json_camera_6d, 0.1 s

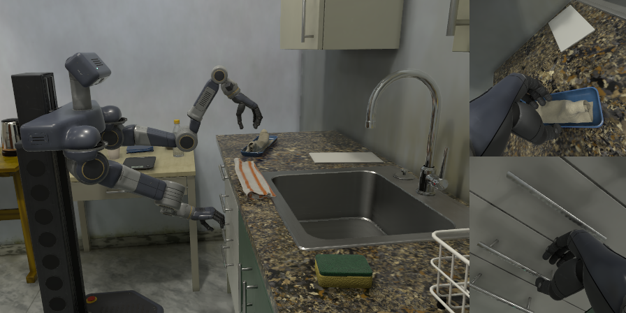R -83 311 1729, 47 78 42, 86 -51 -2, 33, tips 15 23 124, 21 71 125, 4 71 125, -13 71 122, -28 73 109. L 57 -126 1581, 1 96 27, -99 5 -11, 42, tips 15 -18 125, 21 -75 125, 4 -75 126, -12 -75 121, -28 -78 109. Base. Camera 1334, -1 -96 -27
{"right": {"position": [-0.083, 0.311, 1.729], "rotation": [-0.192, -0.372, 0.908, 0.862, -0.506, -0.025], "gripper": 0.033, "thumb": [0.015, 0.023, 0.124], "index": [0.021, 0.071, 0.125], "middle": [0.004, 0.071, 0.125], "ring": [-0.013, 0.071, 0.122], "little": [-0.028, 0.073, 0.109]}, "left": {"position": [0.057, -0.126, 1.581], "rotation": [0.120, 0.268, -0.956, -0.993, 0.045, -0.112], "gripper": 0.042, "thumb": [0.015, -0.018, 0.125], "index": [0.021, -0.075, 0.125], "middle": [0.004, -0.075, 0.126], "ring": [-0.012, -0.075, 0.121], "little": [-0.028, -0.078, 0.109]}, "base": [0.000, 0.000, 0.000]}

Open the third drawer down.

{"right": {"position": [-0.080, 0.312, 1.730], "rotation": [-0.193, -0.378, 0.905, 0.855, -0.518, -0.034], "gripper": 0.033, "thumb": [0.015, 0.023, 0.124], "index": [0.021, 0.071, 0.125], "middle": [0.004, 0.071, 0.125], "ring": [-0.013, 0.071, 0.122], "little": [-0.028, 0.074, 0.109]}, "left": {"position": [0.057, -0.126, 1.581], "rotation": [0.120, 0.268, -0.956, -0.993, 0.045, -0.112], "gripper": 0.042, "thumb": [0.015, -0.018, 0.125], "index": [0.021, -0.076, 0.125], "middle": [0.004, -0.075, 0.125], "ring": [-0.012, -0.075, 0.121], "little": [-0.028, -0.078, 0.109]}, "base": [0.000, 0.000, 0.000]}
